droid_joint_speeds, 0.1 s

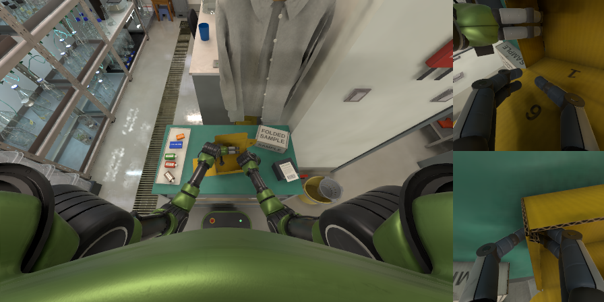R joints -20 -2 82 -38 -78 -61, 478 -142 26, 27 12 -96, -10 99 10, 3, tips 0 -9 142, 12 11 143, -12 12 145. L joints -23 0 89 0 -61 -67, 523 -53 129, 31 -77 -56, 31 63 -71, 20, tips 0 19 146, 12 -18 147, -12 -18 147. Torso joints 841. Base. Head 0 63. Camera 95 0 967, 45 0 -89, 0 -100 0

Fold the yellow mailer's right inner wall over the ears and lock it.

[0.00, -0.01, 0.01, 0.00, 0.00, 0.00, 1.00, 0.000, 0.000, 0.000, 0.000, 0.000, 0.000, 0.000, 0.000, 0.000, -0.17, 0.43, -0.61, 0.43, -0.06, -0.16, 0.84, 0.000, 0.000, 0.000, 0.000, 0.000, 0.000, 0.000, 0.000, 0.000, 0.000, 0.000, 0.000, 0.00, 0.00, 0.00]
